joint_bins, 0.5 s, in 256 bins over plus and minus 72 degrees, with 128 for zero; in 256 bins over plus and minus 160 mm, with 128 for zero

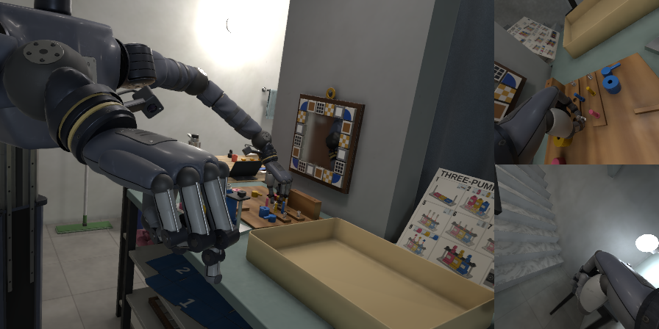R joints 94 62 -97 96 41 -40 61, 688 -332 296, 43 1 -90, 90 -1 43, 0, tips 21 44 80, 18 47 124, 6 44 75, -10 40 66, -22 39 60. L joints 110 99 -145 73 144 -33 -73, 354 653 37, 0 0 -100, -98 20 0, 1, tips 15 -35 125, 16 -59 126, 6 -43 74, -10 -40 66, -22 -39 60. Torso joints 786. Base. Camera 839 -593 456, -43 88 -22, 88 46 12

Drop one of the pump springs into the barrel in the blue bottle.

128 128 128 128 128 128 128 0 128 128 128 128 128 128 128 128 128 128 128 128 128 128 128 119 133 147 134 112 123 140 1 128 121 126 129 135 125 128 128 123 128 128 124 129 128 124 128 128 128 128
